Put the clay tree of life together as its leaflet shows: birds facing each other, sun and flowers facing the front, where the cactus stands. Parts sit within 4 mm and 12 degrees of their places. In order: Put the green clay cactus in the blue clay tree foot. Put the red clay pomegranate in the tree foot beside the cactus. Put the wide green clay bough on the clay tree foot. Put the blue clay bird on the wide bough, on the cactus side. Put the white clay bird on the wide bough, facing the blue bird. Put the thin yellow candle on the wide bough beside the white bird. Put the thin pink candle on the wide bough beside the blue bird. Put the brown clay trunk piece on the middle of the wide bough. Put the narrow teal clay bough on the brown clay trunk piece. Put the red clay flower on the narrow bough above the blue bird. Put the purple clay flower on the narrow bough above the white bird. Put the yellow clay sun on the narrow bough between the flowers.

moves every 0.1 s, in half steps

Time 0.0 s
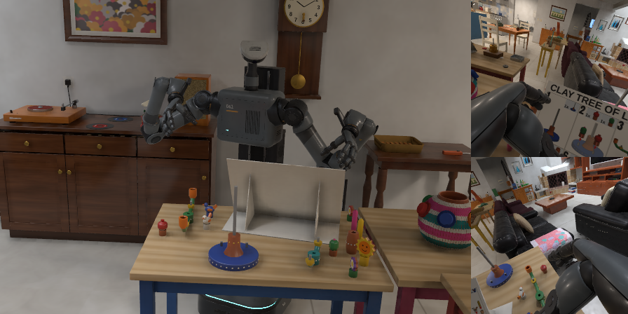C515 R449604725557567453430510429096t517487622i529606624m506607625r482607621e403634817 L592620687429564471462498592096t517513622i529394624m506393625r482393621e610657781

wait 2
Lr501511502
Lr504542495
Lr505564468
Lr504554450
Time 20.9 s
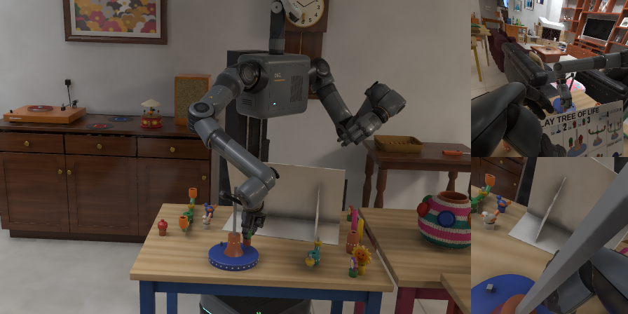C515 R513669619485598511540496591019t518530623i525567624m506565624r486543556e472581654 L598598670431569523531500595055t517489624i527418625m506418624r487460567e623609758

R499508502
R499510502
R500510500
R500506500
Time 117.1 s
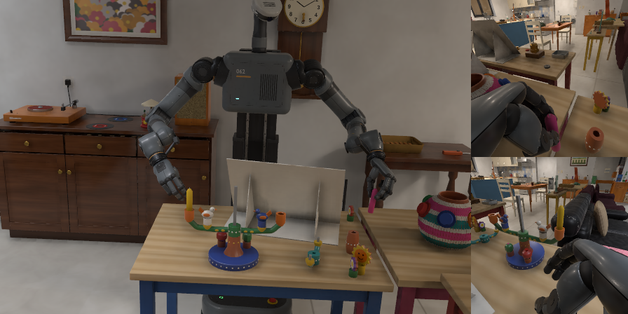C515 R457650656557582504508499400039t517519624i526575625m506575625r487540567e418606767 L623640645460585465433500575010t516466623i525439625m506441625r487458558e630602774

L440440411498514499500e521496405
L418448421500514500500
L406456429500514500500
L398464438500514500500
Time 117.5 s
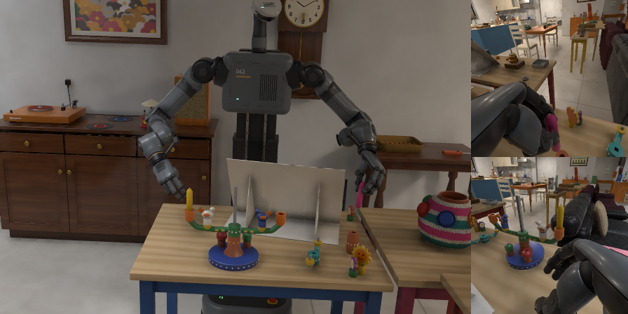C515 R457650656557582504508499400039t517519624i526575625m506575625r487540567e418606767 L605630628457585469442500581010t516466623i525439625m506441625r486458556e632602754

L391470445500514500500
L386472449498514499500
L382476453497514500500e463508423
L381482458499514502500
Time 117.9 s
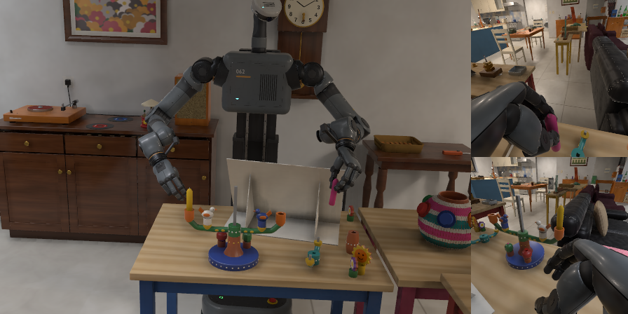C515 R457650656557582504508499400039t517519624i526575625m506575625r487540567e418606767 L580624618454585473450500587010t516466623i525439625m506441625r486458556e625604736

L382486462500514500500
L378490466500514500500
L379494469500514500500
L386502473499514502500
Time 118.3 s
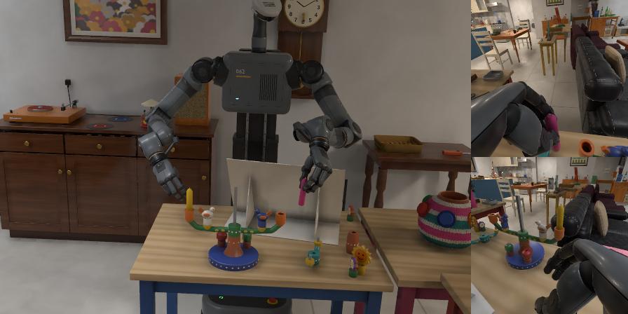C515 R457650656557582504508499400039t517519624i526575625m506575625r487540567e418606767 L554623611452585479460500592010t516466623i525439625m506441625r486458556e613606721

L401508477499512502500e451500455
L430516487500508500500
L458518493500506500500
L484512497
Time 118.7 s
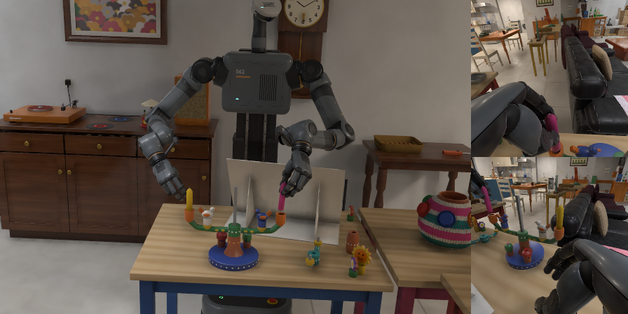C515 R457650656557582504508499400039t517519624i526575625m506575625r487540567e418606767 L540626608451585482466500594010t516466623i525439625m506441625r486458556e605606714

Lt507469486m500518490
hold
hold
hold
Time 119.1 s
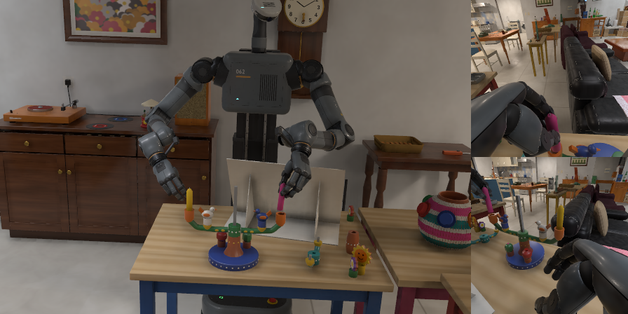C515 R457650656557582504508499400039t517519624i526575625m506575625r487540567e418606767 L540626608451585482465500594010t517466623i525438625m506441625r486458556e604606714

hold
L500502500497500497500
L500506503492500493500
L499510504490500494500
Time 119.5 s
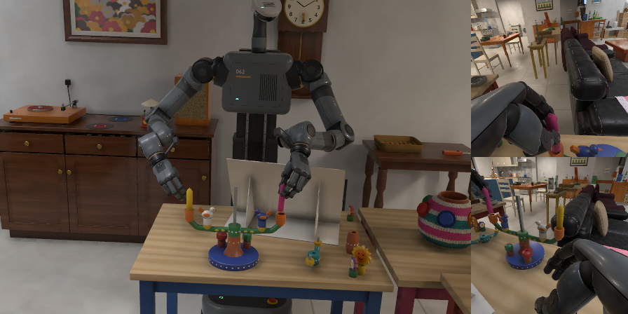C515 R457650656557582504508499400039t517519624i526575625m506575625r487540567e418606767 L540627608453586479465504594010t517466623i525438625m506441625r486458556e604607715

L497510503490500494500
L497510503492500493500
L499510502
L500512500
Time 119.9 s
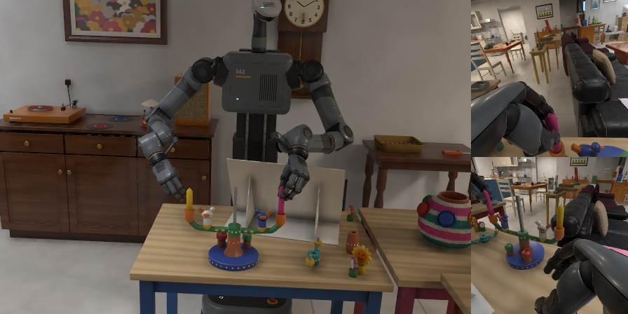C515 R457650656557582504508499400039t517519624i526575625m506575625r487540567e418606767 L540629608456586475466510593010t517466623i525438625m506441625r486458556e604608717

L500512500
L500510500
L500510500t505470487
L500510500
